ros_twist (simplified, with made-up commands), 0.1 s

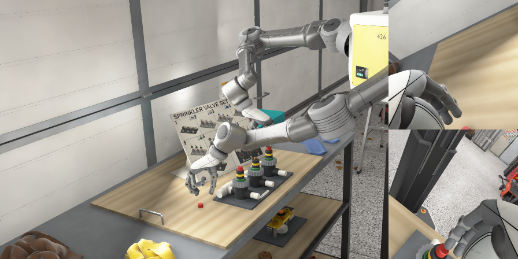R 404 -270 158, 0 0 -100, -60 80 0, 26, tips 15 29 134, 26 72 135, 7 72 135, -11 44 70. L 709 -148 74, -2 0 -100, -87 49 2, 33, tips 14 -26 134, 26 -76 135, 7 -75 135, -11 -44 71. Base. Camera 1190 1162 741, -32 -90 -30, -93 35 -7

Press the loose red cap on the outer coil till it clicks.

right_twist: {linear: {x: -0.002, y: -0.009, z: -0.016}, angular: {x: 0.00, y: 0.00, z: 0.00}}
right_gripper: {position: 0.026}
right_thumb: {thumb_x: 0.000, thumb_y: 0.000, thumb_z: 0.000}
right_index: {index_x: 0.000, index_y: 0.000, index_z: 0.000}
right_middle: {middle_x: 0.000, middle_y: 0.000, middle_z: 0.000}
right_ring: {ring_x: 0.000, ring_y: 0.000, ring_z: 0.000}
left_twist: {linear: {x: 0.036, y: -0.005, z: -0.039}, angular: {x: 0.01, y: -0.01, z: 0.21}}
left_gripper: {position: 0.034}
left_thumb: {thumb_x: 0.000, thumb_y: 0.000, thumb_z: 0.000}
left_index: {index_x: 0.000, index_y: 0.000, index_z: 0.000}
left_middle: {middle_x: 0.000, middle_y: 0.000, middle_z: 0.000}
left_ring: {ring_x: 0.000, ring_y: 0.000, ring_z: 0.000}
cmd_vel: {linear: {x: 0.000, y: 0.000}, angular: {z: 0.00}}
